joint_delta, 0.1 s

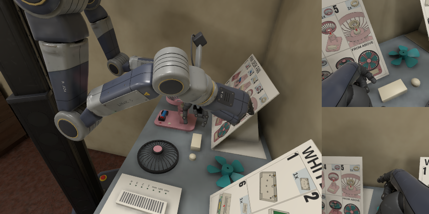R joints 18 -4 13 121 32 -73 22, 447 -267 238, 38 55 -74, 82 -57 0, 72, tips 15 -12 123, 15 106 124, 6 44 75, -10 40 66, -21 39 60. L joints 6 18 -51 80 24 -51 18, 426 -112 77, -18 -32 -93, -87 49 0, 35, tips 15 -13 125, 15 -81 125, 6 -44 74, -10 -40 66, -21 -39 60. Torso joints 684. Base. Camera 191 -602 490, 17 83 -54, 98 -22 -3

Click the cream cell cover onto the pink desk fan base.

R500500500500500500500499t500500500i500500500m500500500r500500500l500500501 L485506499483497515513500t500500500i500500500m500500499r500500500l500500499 B500500500
